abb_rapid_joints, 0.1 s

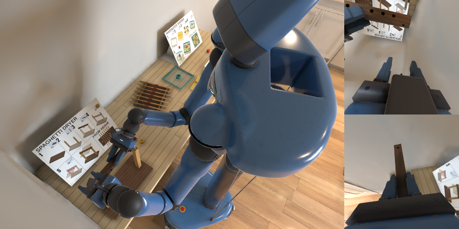R joints -43 19 110 23 -79 158, 444 247 337, 26 77 -58, 95 -32 0, 28. L joints 51 16 142 58 -109 158, 449 388 464, 84 -23 -49, 28 96 2, 50. Torso joints 815. Base. Camera 125 571 1234, 12 -58 -81, -97 -25 4
T_ROB_R: MoveAbsJ [-43.4,18.7,110.1,22.8,-78.7,157.9], vmax, fine, tool0;
T_ROB_R: g_MoveTo 27.7;
T_ROB_L: MoveAbsJ [51.1,16.1,142.3,57.8,-108.8,157.7], vmax, fine, tool0;
T_ROB_L: g_MoveTo 50.4;
Set_torso [815.0];
Set_base [0.0,0.0,0.0];

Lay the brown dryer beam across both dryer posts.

T_ROB_R: MoveAbsJ [-43.6,17.4,109.3,23.0,-76.7,157.1], vmax, fine, tool0;
T_ROB_R: g_MoveTo 0.0;
T_ROB_L: MoveAbsJ [51.0,16.1,142.3,57.7,-108.8,157.7], vmax, fine, tool0;
